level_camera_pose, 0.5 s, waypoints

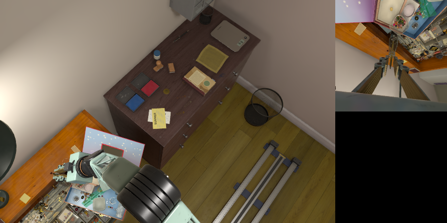R -428 1377 263, -67 75 2, -2 1 -100, 19. Base. Camera 1561, 5 92 39, 100 -6 0
R393844316433575502498501400019 B500500500

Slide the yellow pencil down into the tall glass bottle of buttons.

R395843316434575502498501400045
